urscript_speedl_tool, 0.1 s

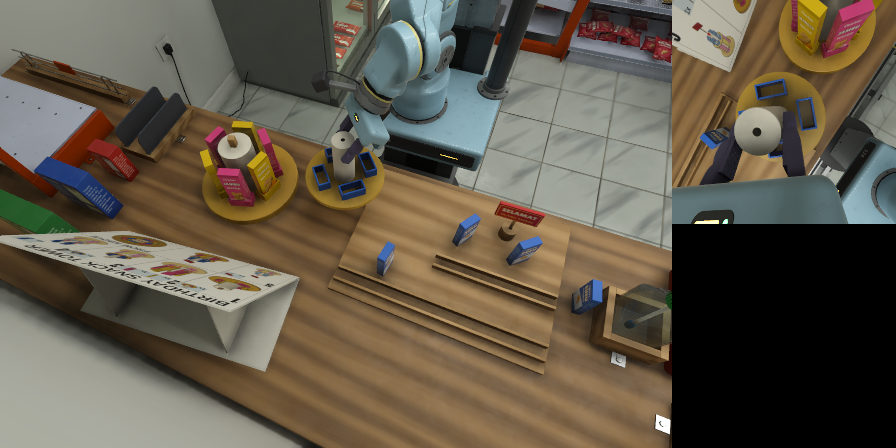R -31 551 484, -58 80 -17, -28 0 96, 41. Base. Camera 1604, -6 87 48, 100 7 0

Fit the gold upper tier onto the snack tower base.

speedl(in_tool([0.200, 0.091, 0.020, -0.24, 0.08, 0.39]), a=5)
rq_move(142)
set_base([0.000, 0.000, 0.00])
